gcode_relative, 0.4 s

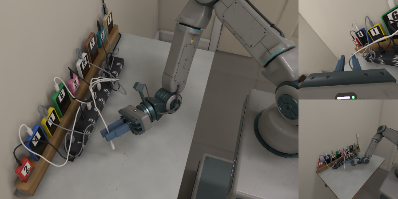R 536 149 106, 59 81 5, 71 -49 -50, 22. Base. Camera 281 528 891, 18 -55 -81, -95 -31 -1

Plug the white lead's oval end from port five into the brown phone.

G91 G1 X-7.2 Y5.4 Z-0.4 A0.0 B0.0 C0.0 S21.5
